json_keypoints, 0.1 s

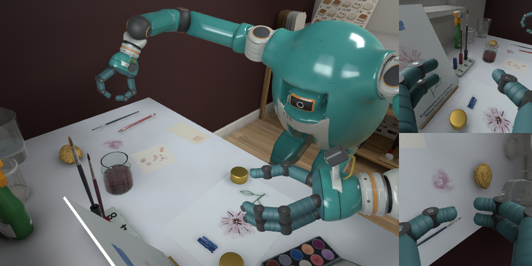R 637 -385 152, 55 3 -83, 82 -18 54, 20, tips 0 -19 130, 12 18 130, -12 18 131. L 676 205 215, 52 -82 -24, -85 -53 -1, 75, tips 0 46 146, 12 -45 147, -12 -45 147. Base. Camera 966 380 536, -57 -62 -54, -74 67 1
{"right": {"points": [571.0, -389.0, 252.2, 620.6, -381.2, 141.4, 653.4, -388.5, 162.8], "thumb": [0.0, -19.2, 129.5], "index": [11.5, 17.8, 130.5], "middle": [-11.5, 17.7, 130.9]}, "left": {"points": [614.0, 303.6, 243.6, 636.4, 179.9, 214.5, 716.4, 230.5, 215.0], "thumb": [0.0, 46.4, 145.7], "index": [11.5, -45.5, 146.9], "middle": [-11.5, -45.3, 146.8]}, "base": [0.0, 0.0, 0.000]}

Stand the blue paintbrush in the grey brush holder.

{"right": {"points": [572.8, -415.5, 252.9, 606.3, -403.3, 136.7, 637.6, -423.5, 150.4], "thumb": [0.0, -19.4, 129.6], "index": [11.5, 17.6, 130.4], "middle": [-11.5, 17.8, 130.8]}, "left": {"points": [614.0, 303.5, 243.6, 636.1, 179.7, 214.4, 716.6, 230.6, 215.0], "thumb": [0.0, 47.0, 145.6], "index": [11.5, -45.9, 146.9], "middle": [-11.5, -45.6, 146.8]}, "base": [0.0, -0.1, 0.000]}
